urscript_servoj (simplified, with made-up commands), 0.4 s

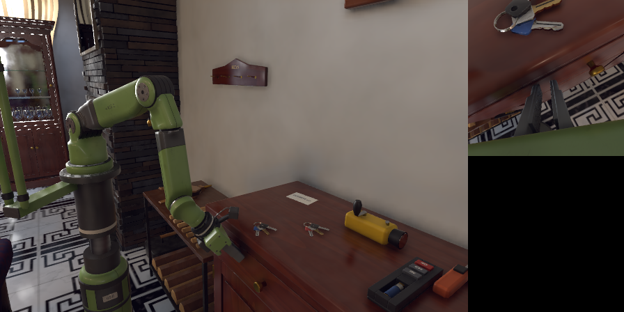R joints 22 67 105 109 43 -1, 486 -65 743, 57 33 -75, 50 -87 0, 17. Camera 605 -741 1216, -20 94 -26, 98 20 1
servoj([0.3855, 1.1698, 1.8316, 1.8989, 0.7468, -0.0112])
rq_move(213)

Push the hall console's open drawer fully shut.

servoj([0.3654, 1.1758, 1.8136, 1.9149, 0.7507, -0.0013])
rq_move(210)
